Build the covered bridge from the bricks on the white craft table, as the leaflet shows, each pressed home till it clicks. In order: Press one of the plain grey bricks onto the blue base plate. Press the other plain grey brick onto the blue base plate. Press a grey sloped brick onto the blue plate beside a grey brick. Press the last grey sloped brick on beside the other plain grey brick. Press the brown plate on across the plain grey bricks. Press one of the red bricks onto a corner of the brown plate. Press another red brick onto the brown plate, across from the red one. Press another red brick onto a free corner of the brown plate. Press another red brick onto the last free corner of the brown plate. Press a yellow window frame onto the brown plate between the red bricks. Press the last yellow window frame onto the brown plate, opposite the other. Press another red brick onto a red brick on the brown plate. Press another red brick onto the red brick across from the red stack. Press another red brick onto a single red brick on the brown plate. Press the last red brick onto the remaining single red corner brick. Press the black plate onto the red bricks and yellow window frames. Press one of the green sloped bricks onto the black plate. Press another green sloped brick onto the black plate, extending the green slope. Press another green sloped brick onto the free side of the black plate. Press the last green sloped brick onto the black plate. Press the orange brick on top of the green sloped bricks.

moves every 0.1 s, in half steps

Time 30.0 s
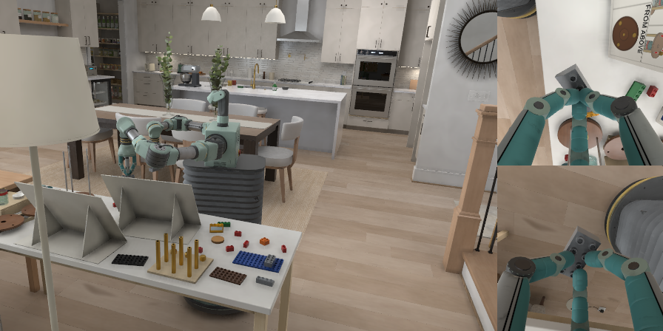C517 R363683825500600500584500445015t500484645i513507645m487507645e391626890 L355656710499600500525500403000t500507647i506495647m494495647e403619663

hold
R503498499500500500500
hold
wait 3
R500498504 L502496504
hold
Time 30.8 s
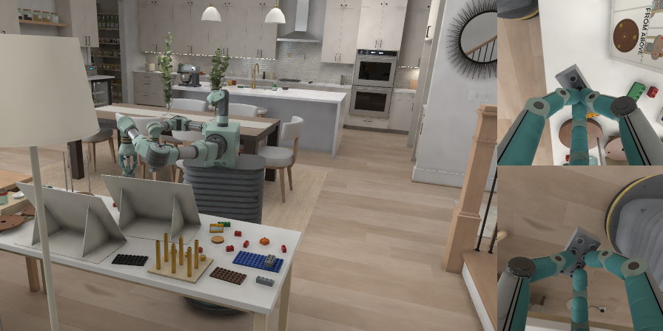C517 R363683824500600500583500445015t500484645i513507645m487507645e390627889 L356655710500600500525500403000t500507647i506495647m494495647e403619663

hold
hold
R503498502
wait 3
B497501500
B491502500
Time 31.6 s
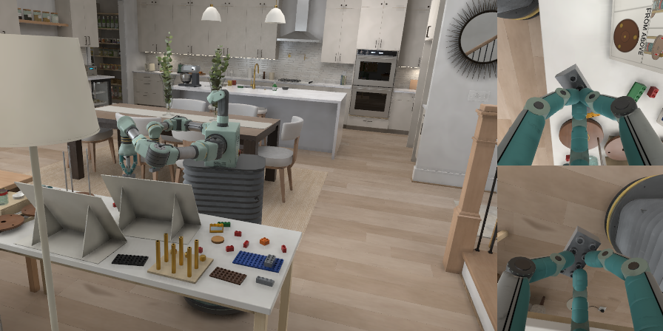C517 R363683825500600500583500445015t500484645i513507645m487507645e391627889 L356655710500600500525500403000t500507647i506495647m494495647e404619663

B485504500
B478506501
B472508501
R503496499 B465510501
B460512501
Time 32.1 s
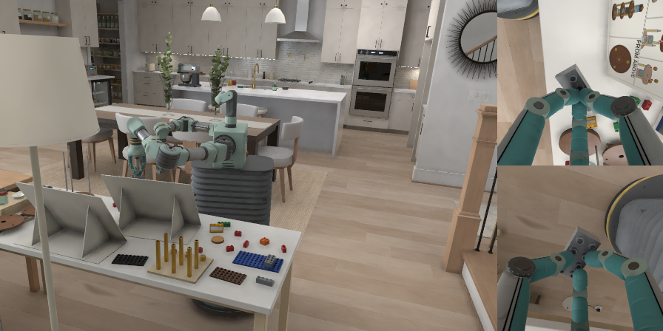C517 R377683819500600500584500445015t500484645i513507645m487507645e403627885 L370655705500600500526500403000t500507647i506495647m494495647e416618659

B455513502
B450514502
B445515502
B441517501
B437518502
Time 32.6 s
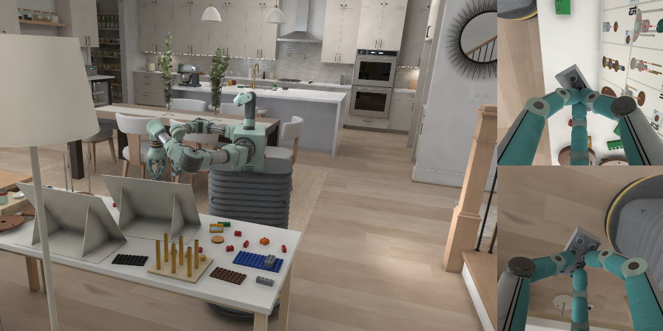C517 R404683809500600500584500446015t500484645i513507645m487507645e428626875 L398655695500600500526500404000t500507647i506495647m494495647e443619649

B434519502
B431520502
B429520502
B427520502
B427521503
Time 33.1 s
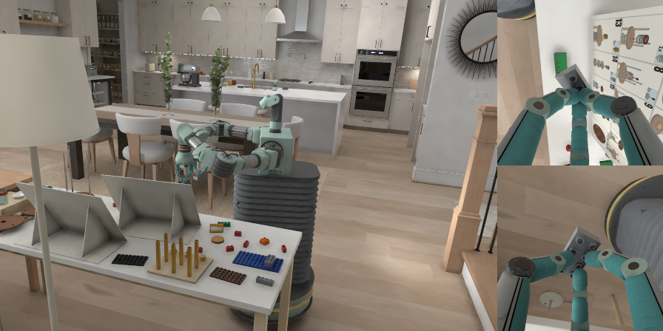C517 R440683796500600500584500446015t500484645i513507645m487507645e462627862 L434655681500600500527500404000t500507647i506495647m494495647e479619637

B426521502
B426521502
B427521502
B428521503
B430520503
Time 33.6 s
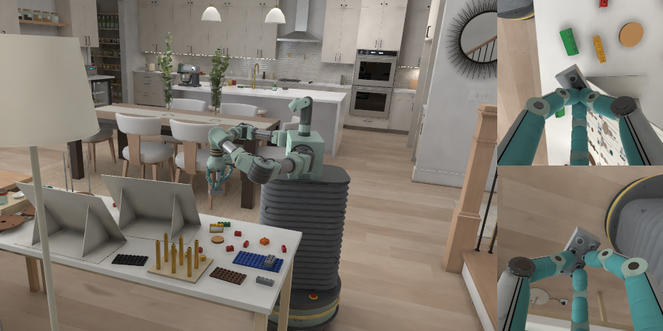C517 R477683782500600500585500447015t500484645i513507645m487507645e499627849 L472655667500600500528500404000t500507647i506495647m494495647e517619623

B433519502
B436518502
B439517502
B443516502
B447515501
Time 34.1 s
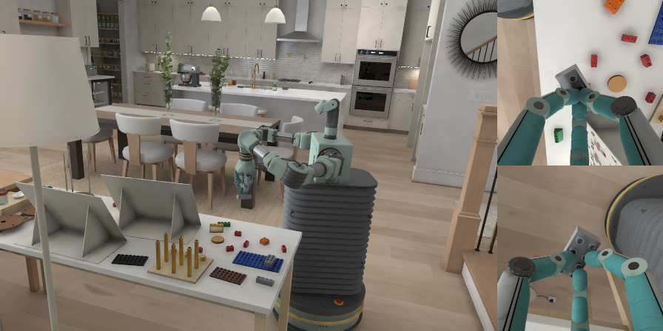C517 R508683771500600500585500448015t500484645i513507645m487507645e531627837 L504655656500600500529500404000t500507647i506495647m494495647e550619612

B452514501
B457512501
B463510501
B469509501
B476507501
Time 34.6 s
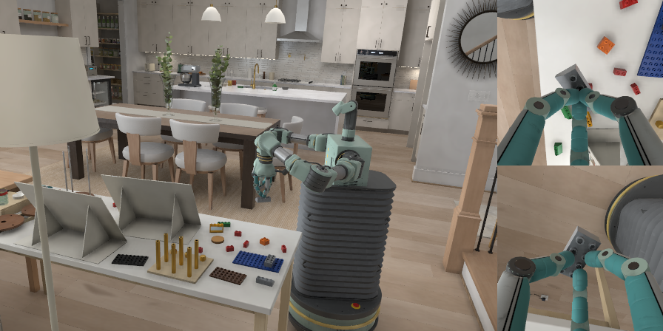C517 R528683764500600500585500448015t500484645i513507645m487507645e551627830 L524655649500600500529500404000t500507647i506495647m494495647e572619605

B482505501
B488503501
B494502500
B498505500
B497512502
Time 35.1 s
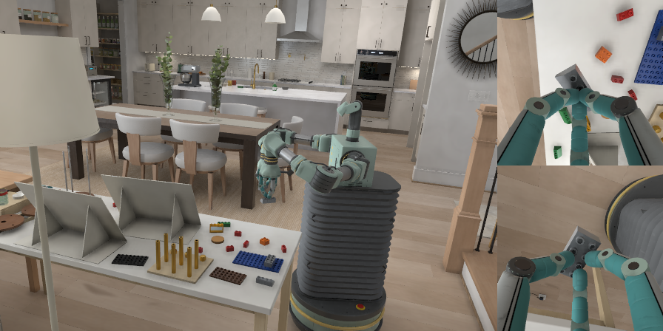C517 R532683762500600500585500448015t500484645i513507645m487507645e557627828 L529655647500600500529500404000t500507647i506495647m494495647e578619603

B495523505
B492534507
B490544508
B488552509
B487558511
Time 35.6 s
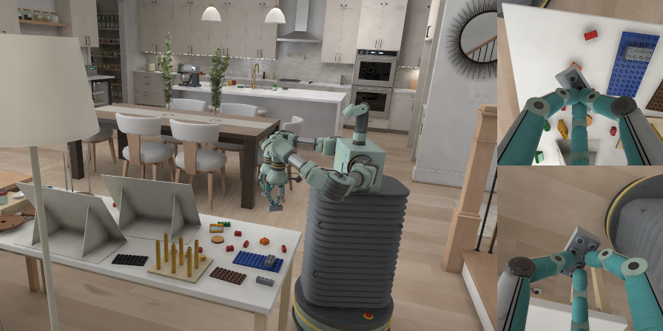C517 R535683737500600500587500451015t500484645i513507645m487507645e558626807 L535655623500600500532500405000t500507647i506495647m494495647e585619582

B486563512
B485567513
B485569513
B484568514
B485566513
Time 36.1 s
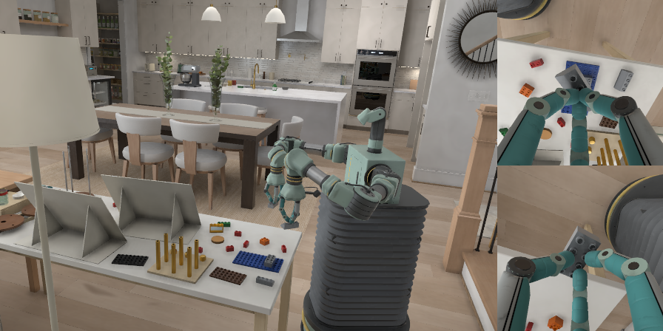C517 R542683697500600500589500455015t500484645i513507645m487507645e562627769 L548655582500600500536500407000t500507647i506495647m494495647e598619545

B485563512
B487558511
B489550510
B491542508
B493533506
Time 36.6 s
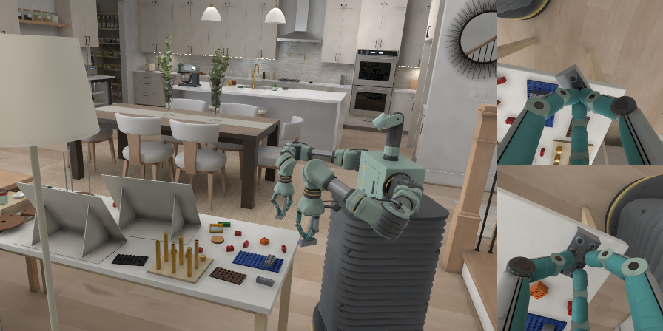C517 R549683666500600500591500458015t500484645i513507645m487507645e566627737 L558655552500600500539500408000t500507647i506495647m494495647e611618515

B495523504
B497511502
B501506502
B509509504
B519518507
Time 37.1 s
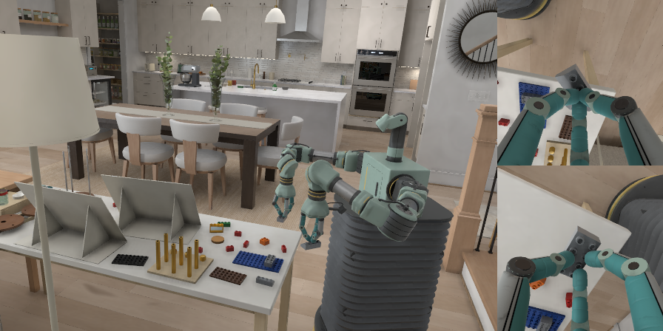C517 R548682660500600499591500459015t500484645i513507645m487507645e566627728 L559654546499600499540500409000t500507647i506495647m494495647e613618507

B528528509
B535537512
B540543515
B544547517
B546548517
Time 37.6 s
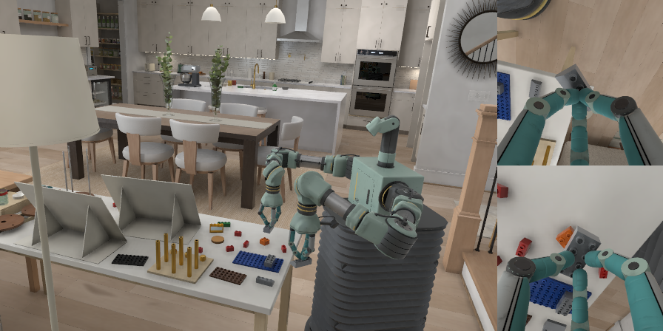C517 R529683630500600500593500464015t500484645i513507645m487507645e545627702 L546655517500600500545500411000t500507647i506495647m494495647e603619484

B545548516
B543545516
B539541514
B533535512
B525527509
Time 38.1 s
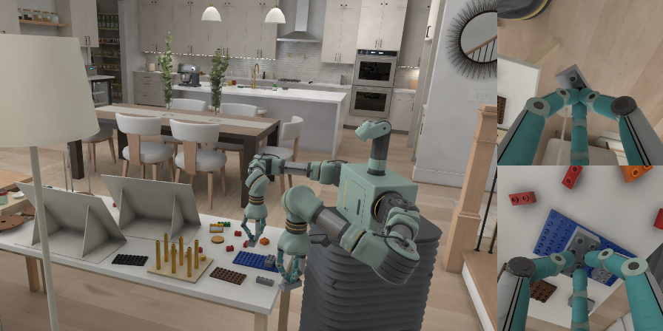C517 R512683599500600500595500468015t500484645i513507645m487507645e523626672 L534656487500600500550500413000t500507647i506495647m494495647e593619456

B517517507
B508508503
hold
hold
hold
